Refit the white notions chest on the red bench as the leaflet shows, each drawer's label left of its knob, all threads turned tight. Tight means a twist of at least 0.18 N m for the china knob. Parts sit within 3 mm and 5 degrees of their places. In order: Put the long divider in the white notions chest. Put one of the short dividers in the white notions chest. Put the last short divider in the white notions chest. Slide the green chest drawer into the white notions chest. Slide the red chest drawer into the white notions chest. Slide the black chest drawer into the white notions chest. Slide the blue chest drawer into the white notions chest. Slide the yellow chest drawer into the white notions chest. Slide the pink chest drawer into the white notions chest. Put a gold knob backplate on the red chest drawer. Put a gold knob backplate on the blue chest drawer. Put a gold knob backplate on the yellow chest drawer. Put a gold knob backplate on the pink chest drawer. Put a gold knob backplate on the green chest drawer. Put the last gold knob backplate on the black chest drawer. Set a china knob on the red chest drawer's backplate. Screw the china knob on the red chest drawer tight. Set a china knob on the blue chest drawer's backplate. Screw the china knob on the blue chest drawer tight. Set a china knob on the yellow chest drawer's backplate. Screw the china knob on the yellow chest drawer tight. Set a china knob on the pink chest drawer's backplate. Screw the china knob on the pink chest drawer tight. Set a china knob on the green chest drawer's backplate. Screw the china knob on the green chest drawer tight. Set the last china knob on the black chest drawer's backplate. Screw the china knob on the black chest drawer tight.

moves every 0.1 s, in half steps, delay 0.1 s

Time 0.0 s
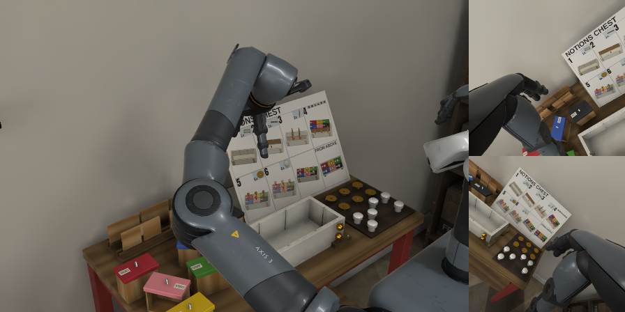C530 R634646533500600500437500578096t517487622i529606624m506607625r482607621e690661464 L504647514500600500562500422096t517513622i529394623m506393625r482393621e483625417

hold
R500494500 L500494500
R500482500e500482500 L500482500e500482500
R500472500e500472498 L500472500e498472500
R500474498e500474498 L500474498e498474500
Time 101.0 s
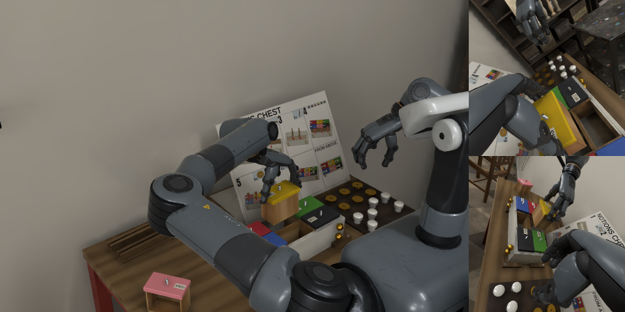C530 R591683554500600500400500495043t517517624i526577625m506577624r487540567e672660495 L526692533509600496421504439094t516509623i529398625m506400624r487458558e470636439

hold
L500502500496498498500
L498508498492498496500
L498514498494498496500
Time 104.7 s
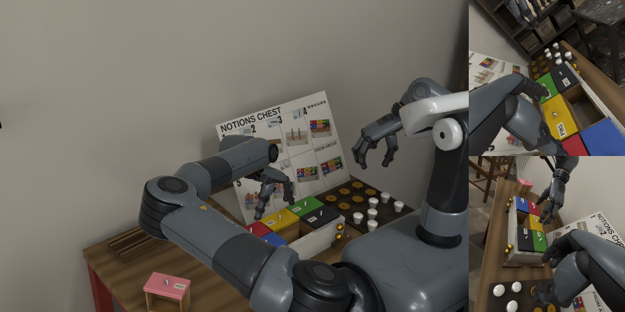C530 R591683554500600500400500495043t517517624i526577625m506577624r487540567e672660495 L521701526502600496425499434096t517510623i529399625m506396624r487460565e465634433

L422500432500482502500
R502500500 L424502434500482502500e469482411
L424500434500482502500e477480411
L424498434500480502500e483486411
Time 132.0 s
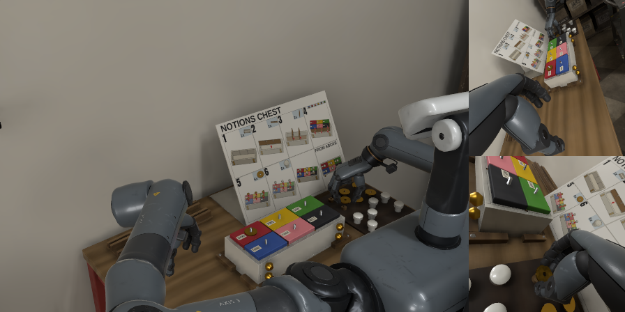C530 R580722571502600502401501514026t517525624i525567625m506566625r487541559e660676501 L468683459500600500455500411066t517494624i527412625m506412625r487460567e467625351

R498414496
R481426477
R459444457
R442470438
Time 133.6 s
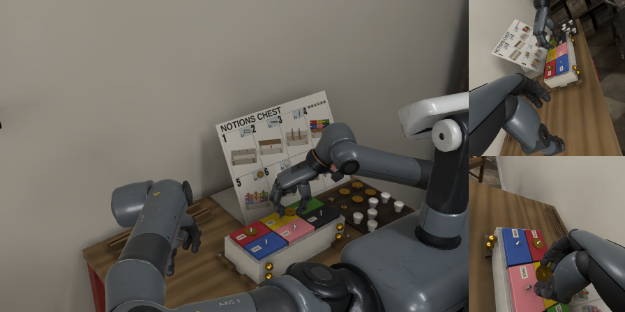C530 R530699522502600502401501513026t517525624i525567625m506566625r487541558e639678512 L468683459500600500455500411066t517494624i527412625m506412625r487460567e467625351

R438518436
R461532459
R483542479
R496530494
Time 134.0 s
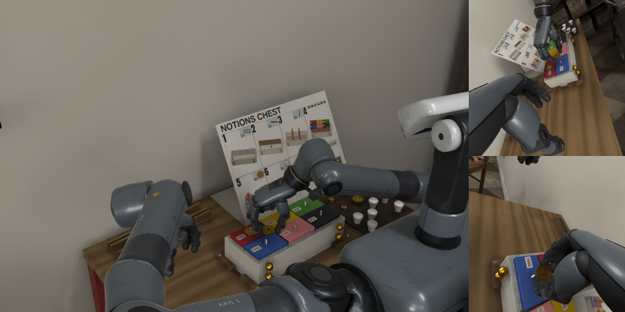C530 R517704509502600502401501513026t517525624i525567625m506566625r487541558e626682513 L468683459500600500455500411066t517494624i527412625m506412625r487460567e467625351

hold
hold
hold
R500502502496500502500
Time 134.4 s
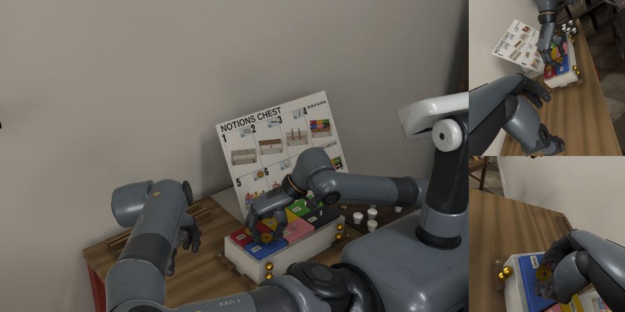C530 R517708508501600502401501513026t517525624i525567625m506566625r487541558e626684512 L468683459500600500455500411066t517494624i527412625m506412625r487460567e467625351

R502504506494500504500
R502504504
R500504502498500502500
R498506500
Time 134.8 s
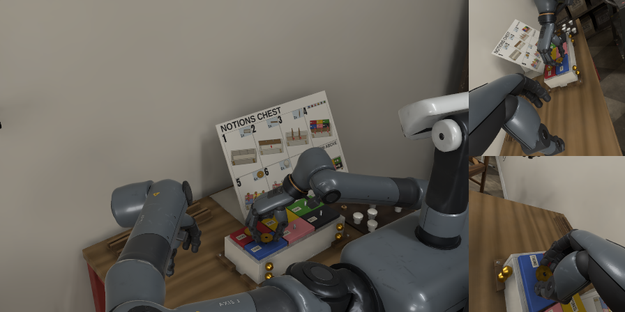C530 R517708509500600500401500513026t517525624i525567625m506566625r487541558e627685512 L468683459500600500455500411066t517494624i527412625m506412625r487460567e467625351

R500506500t500507499r500501500
R500506498
R500508500
hold
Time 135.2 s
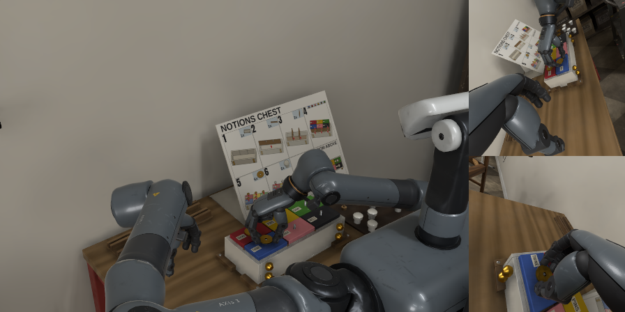C530 R517710508499600499401499513026t517524624i525567625m506566625r487542558e628685511 L468683459500600500455500411066t517494624i527412625m506412625r487460567e467625351

hold
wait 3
R502502498
hold
hold
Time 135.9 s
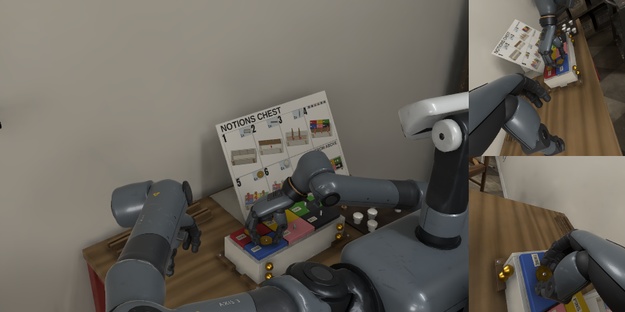C530 R517710508499600499401499513026t516525624i525567625m506566625r487542558e628686511 L468683459500600500455500411066t517494624i527412625m506412625r487460567e467625351

hold
Rt501504499i500498499m500498499
Rt500499500i500499500m500499500
Ri500501500m500501500
Rt500498500i500502500m500502500
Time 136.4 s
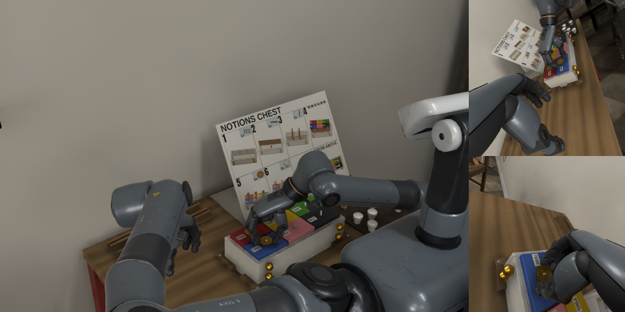C530 R517710508499600499401500513026t516524624i525568625m506567625r487542558e628686511 L468683459500600500455500411066t517494624i527412625m506412625r487460567e467625351

Rt500498500i500502500m500503500
Rt500496500i500503500m500503500
Rt500490500i501508500m500508500r500499503
Rt501490500i501507500r500499505
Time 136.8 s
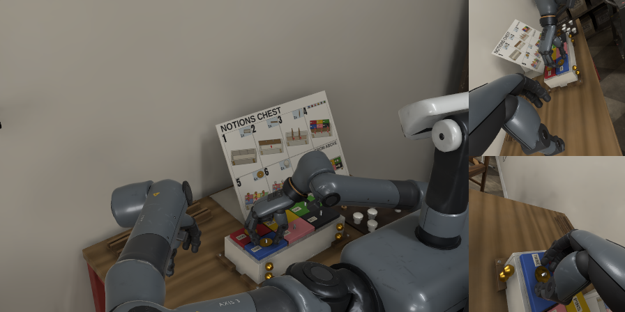C530 R517710508499600499401500513030t516523624i526570625m506570625r487542558e628686511 L468683459500600500455500411066t517494624i527412625m506412625r487460567e467625351

Rt501491500r500499505
Rt501494500i500501500r500499505
hold
Rt500498500
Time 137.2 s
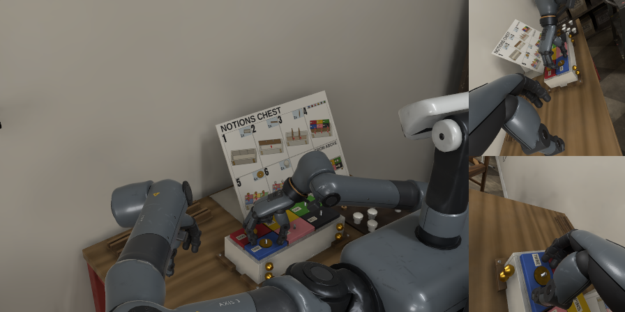C530 R517711508499600499401500513046t517514623i526577625m506576625r487541564e628686511 L468683459500600500455500411066t517494624i527412625m506412625r487460567e467625351

Rt499500500r500500501
Rt500502500r500500501
R500500500t500504500i500498500m500499500
R500498500t500508499i500496499m500497499r500500498
R500484500t500508499r500500497
R500462502t500501500i500502500m500501500r500500501
R513452518r500500502
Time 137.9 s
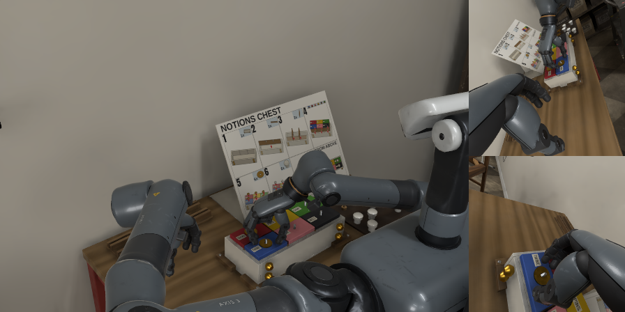C530 R517709508499600499401499513038t517519623i526573624m506574624r487540565e628685511 L468683459500600500455500411066t517494624i527412625m506412625r487460567e467625351

R537456545
R554472568500500498500m500501500
R564488580
R567498584
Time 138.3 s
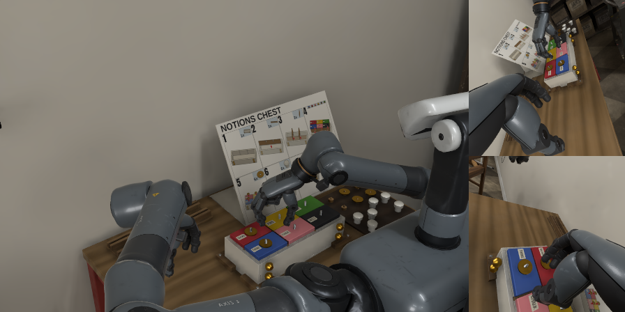C530 R524700517500600499401500513043t517517623i526577625m506576625r487540567e633680513 L468683459500600500455500411066t517494624i527412625m506412625r487460567e467625351

R565502584502500500500
R565502584
R567500586
R567500586500500498500
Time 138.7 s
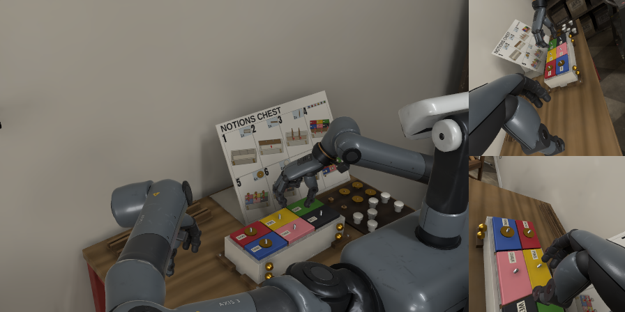C530 R539700535500600500401500513043t517517623i526577625m506576625r487540567e646676510 L468683459500600500455500411066t517494624i527412625m506412625r487460567e467625351

R565502584
R565502584502500498500e522478495
R565500586
R567500586
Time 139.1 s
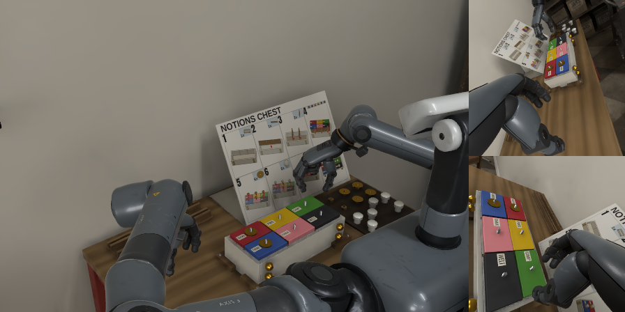C530 R554700554501600500401501513043t517517623i526577625m506576625r487540567e653671508 L468683459500600500455500411066t517494624i527412625m506412625r487460567e467625351

R567502584
R565500584502500498500
R563502584
R563506584
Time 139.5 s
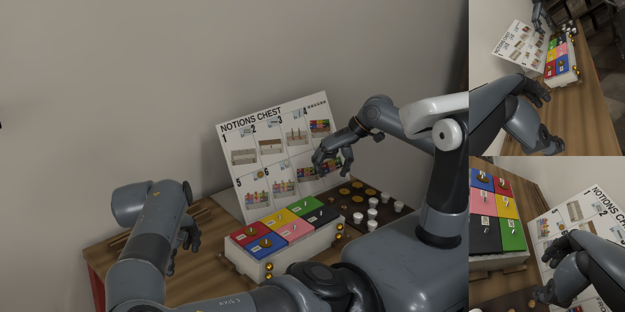C530 R570700572501600501401501513043t517517623i526577625m506576625r487540567e653669508 L468683459500600500455500411066t517494624i527412625m506412625r487460567e467625351

R563514582
R550538564
R525572535
R508584512
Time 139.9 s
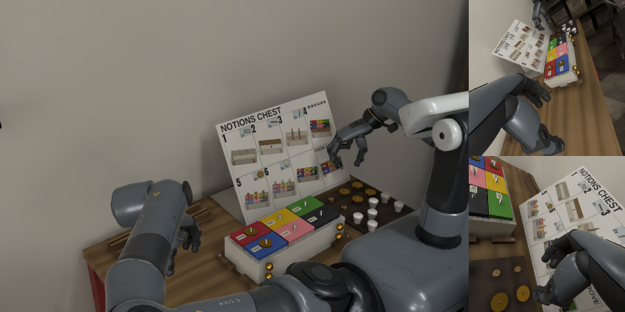C530 R584704589501600500401501513043t517517623i526577625m506576625r487540567e648669511 L468683459500600500455500411066t517494624i527412625m506412625r487460567e467625351

R502572502
R500546498
R500520500
hold
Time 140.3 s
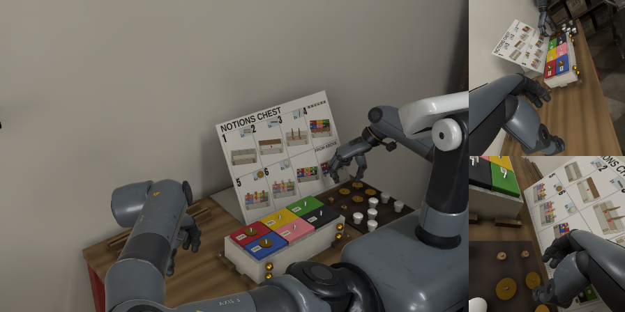C530 R585719590502600501401502513043t517517623i526577625m506576625r487540567e646674510 L468683459500600500455500411066t517494624i527412625m506412625r487460567e467625351

hold
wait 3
R500498500
hold
R498498500
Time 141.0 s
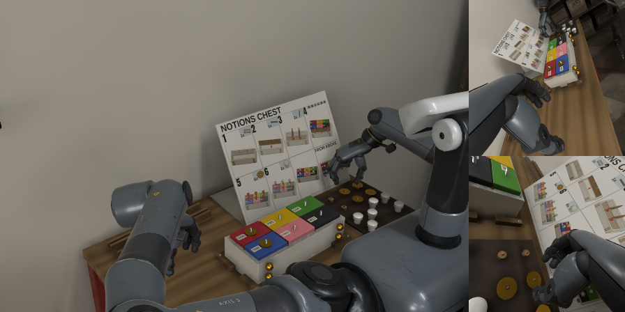C530 R585719590502600501401502513043t517517623i526577625m506576625r487540567e646675510 L468683459500600500455500411066t517494624i527412625m506412625r487460567e467625351

hold
hold
R500522500
R502542500e498510496
R502548500e498510496
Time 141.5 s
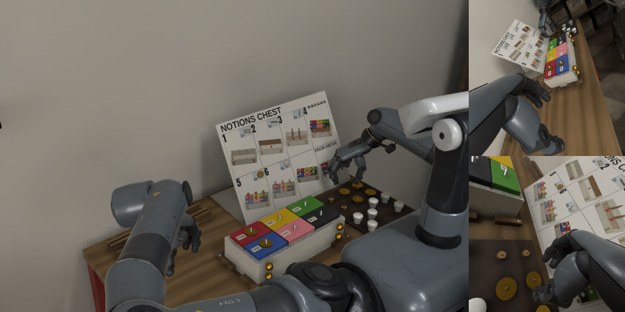C530 R585721590502600501401502513043t517517623i526577625m506576625r487540567e646675510 L468683459500600500455500411066t517494624i527412625m506412625r487460567e467625351

R502540500
R500524500
hold
hold
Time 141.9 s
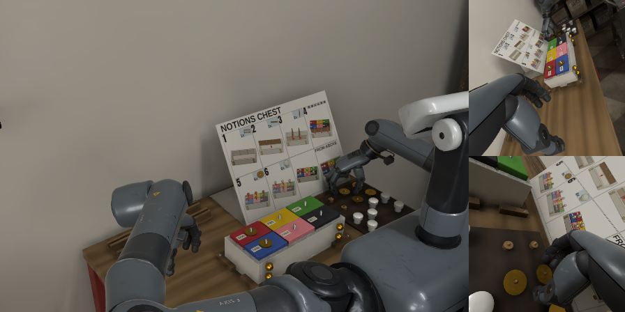C530 R585729591502600501401502513043t517517623i526577625m506576624r487540567e645677510 L468683459500600500455500411066t517494624i527412625m506412625r487460567e467625351

hold
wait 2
Rt500505500i500495500m500495500
hold
Ri500495500m500495500
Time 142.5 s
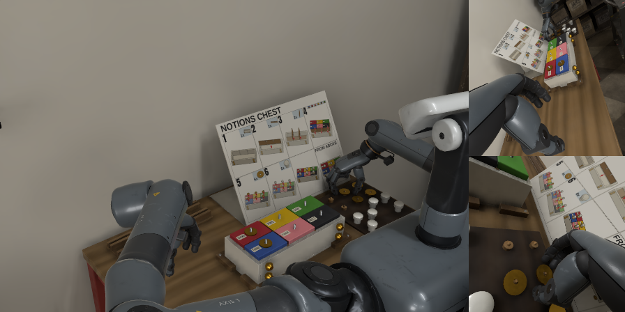C530 R585729590502600501401502513039t517519623i526575625m506574625r487540567e645677510 L468683459500600500455500411066t517494624i527412625m506412625r487460567e467625351

Rt500504500i500495500m500495500
Ri500495500m500495500
Rt500504500i499495500m500495500
Rt500504500i499494500m500495500
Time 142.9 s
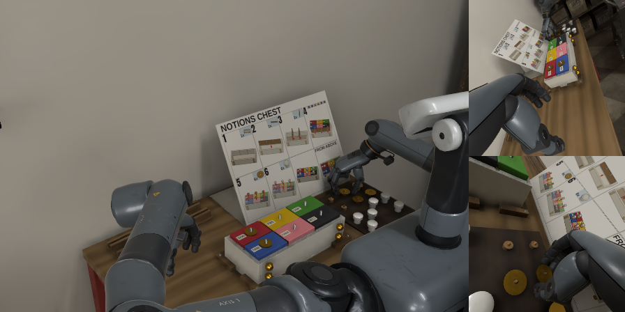C530 R585729590502600501401502513029t517523623i526569625m506568625r487540567e645677510 L468683459500600500455500411066t517494624i527412625m506412625r487460567e467625351

Rt500499500i499494500m500495500
Rt500503499i500498499m500499499
Rt500507499i500497499m500498499r500500497
Ri500498499m500499499
Rt500508499i500496499m500497499r500500497
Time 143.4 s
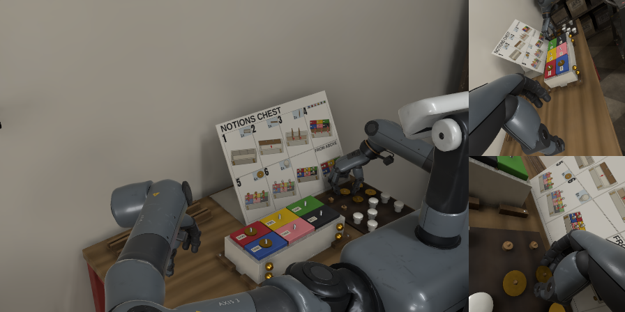C530 R585729590502600501401502513027t517523623i525567625m506565624r487540566e645677510 L468683459500600500455500411066t517494624i527412625m506412625r487460567e467625351

Rr500500497
Rt501507499r500500497
Rr500500497
R500490500
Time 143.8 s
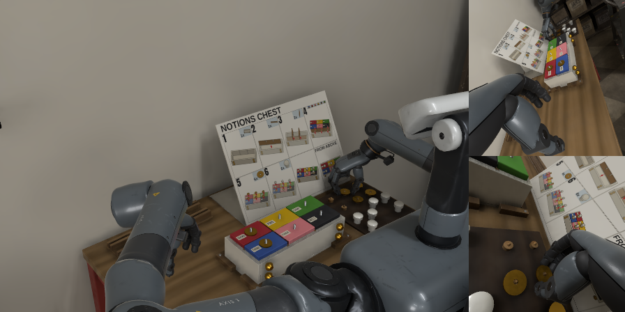C530 R585729590502600501401502513026t517524624i525567625m506566625r487540561e645677510 L468683459500600500455500411066t517494624i527412625m506412625r487460567e467625351

R500472500r500501498
R500446500
R500424500
R502412500t500506499r500501499
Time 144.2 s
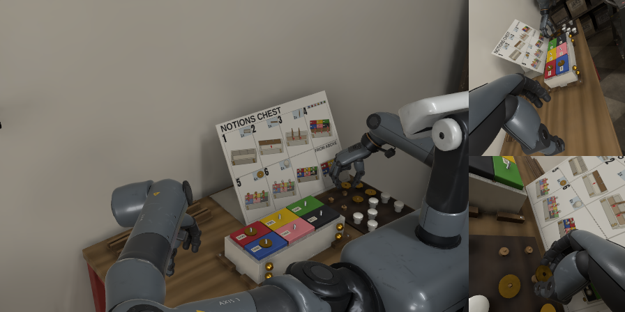C530 R585721591502600501401502513025t517524624i525567625m506565624r487541559e646675510 L468683459500600500455500411066t517494624i527412625m506412625r487460567e467625351

R500410498t500505499i500497499m500498499
R486418488r500500501
R465438463500500500500
R446460442t501505499
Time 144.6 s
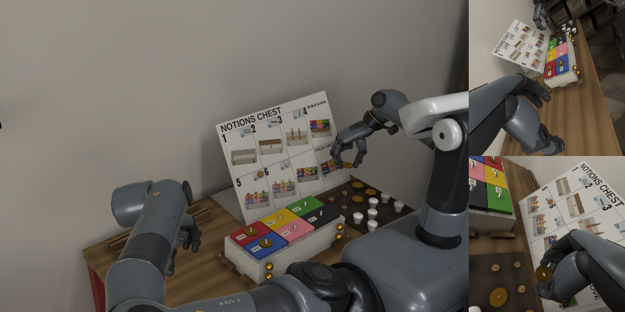C530 R583703588502600501401502513026t517524624i525567625m506565624r487542559e648669511 L468683459500600500455500411066t517494624i527412625m506412625r487460567e467625351

R434484430e518498491
R428496424500502500500t501506499i500496500
R428500422t501507499m500497500
R428500422i500496499m500497499r500500499
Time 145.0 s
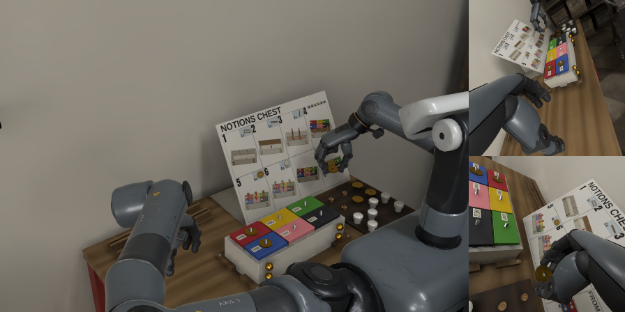C530 R567699573502600502401502514026t517524624i525567625m506565624r487542560e651668510 L468683459500600500455500411066t517494624i527412625m506412625r487460567e467625351

R426500422498502502500
R426500422
R426498424
R426498424
